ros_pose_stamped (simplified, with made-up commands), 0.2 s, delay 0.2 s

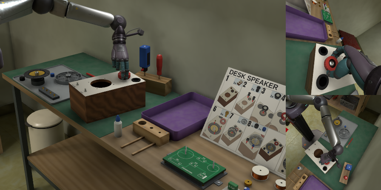R 629 -238 150, 0 0 -100, -59 -81 0, 51, tips 15 11 125, 23 77 126, 6 78 125, -10 43 56, -22 42 51. Base. Camera -424 -1495 821, 62 66 -43, 73 -68 1
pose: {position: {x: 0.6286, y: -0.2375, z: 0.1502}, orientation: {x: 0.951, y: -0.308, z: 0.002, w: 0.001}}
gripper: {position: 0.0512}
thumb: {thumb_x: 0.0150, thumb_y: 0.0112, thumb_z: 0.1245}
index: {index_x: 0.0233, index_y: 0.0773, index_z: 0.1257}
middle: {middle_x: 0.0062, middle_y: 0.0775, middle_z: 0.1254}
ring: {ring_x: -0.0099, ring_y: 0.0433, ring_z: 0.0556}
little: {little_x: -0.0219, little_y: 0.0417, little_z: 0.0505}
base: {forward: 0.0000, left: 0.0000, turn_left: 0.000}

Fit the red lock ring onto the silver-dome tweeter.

pose: {position: {x: 0.6294, y: -0.2353, z: 0.1494}, orientation: {x: 0.951, y: -0.309, z: 0.000, w: 0.000}}
gripper: {position: 0.0613}
thumb: {thumb_x: 0.0151, thumb_y: 0.0046, thumb_z: 0.1247}
index: {index_x: 0.0229, index_y: 0.0853, index_z: 0.1259}
middle: {middle_x: 0.0061, middle_y: 0.0851, middle_z: 0.1257}
ring: {ring_x: -0.0100, ring_y: 0.0435, ring_z: 0.0555}
little: {little_x: -0.0212, little_y: 0.0409, little_z: 0.0512}
base: {forward: 0.0001, left: 0.0001, turn_left: 0.000}
